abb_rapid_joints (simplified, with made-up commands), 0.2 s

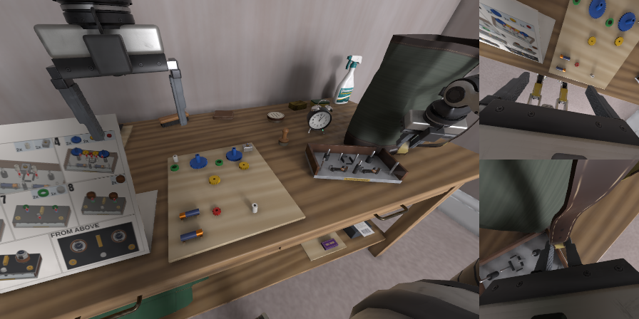R joints 84 104 -81 84 77 -70 27, 322 -706 886, 30 -35 -89, -71 -70 4, 23. L joints 125 12 -94 81 -56 98 -110, 403 5 1058, 0 0 -100, 0 -100 0, 110. Torso joints 291. Base. Head -24 38. Camera 119 -35 1177, 72 -32 -62, -41 -91 0
T_ROB_R: MoveAbsJ [83.9,104.2,-80.9,83.9,77.2,-69.5,26.8], v10, fine, tool0;
T_ROB_R: g_MoveTo 23.0;
T_ROB_L: MoveAbsJ [125.1,12.3,-94.2,81.4,-56.5,98.4,-109.7], v10, fine, tool0;
T_ROB_L: g_MoveTo 110.0;
Set_torso [291.4];
Set_base [0.0,0.0,0.0];
Set_head [-23.9,38.1];

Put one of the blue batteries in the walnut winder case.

T_ROB_R: MoveAbsJ [83.9,103.0,-81.0,80.4,83.5,-71.0,15.4], v80, fine, tool0;
T_ROB_R: g_MoveTo 20.3;
Set_base [-0.1,0.1,0.0];
